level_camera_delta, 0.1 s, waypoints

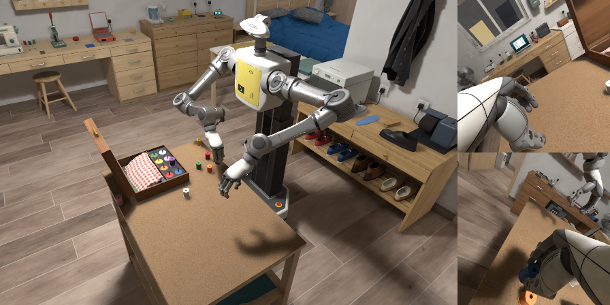R -34 957 1255, 0 100 0, 40 0 -92, 23, tips 15 31 134, 25 70 135, 7 70 136, -11 64 132. L 26 861 917, -11 99 0, 78 9 62, 50, tips 13 -18 134, 25 -83 136, 7 -83 135, -11 -84 131. Base. Camera 1054, 1 59 81, 100 -2 0

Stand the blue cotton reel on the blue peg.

R423471477500499501486t501515496i499492498m500495498r500501500 L500500500500500500499t500500500i501500500m500499500 B500500500
